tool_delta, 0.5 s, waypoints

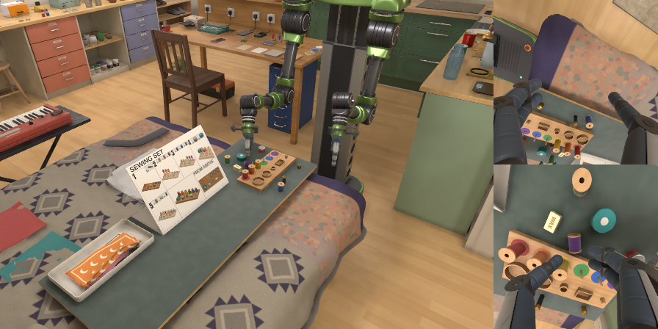R -1 948 1512, 0 100 0, 11 0 99, 37, tips 0 -28 146, 12 26 147, -12 26 147. L 372 865 1332, -1 100 -1, -25 -1 -97, 100, tips 0 59 146, 12 -58 146, -12 -58 146. Base. Camera 1042, -1 56 83, 100 1 0

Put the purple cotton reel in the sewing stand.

R500498574497500507502t500499500i500502500m500501500 L500500500500500500501t500500500i500500501m500500501 B500500500
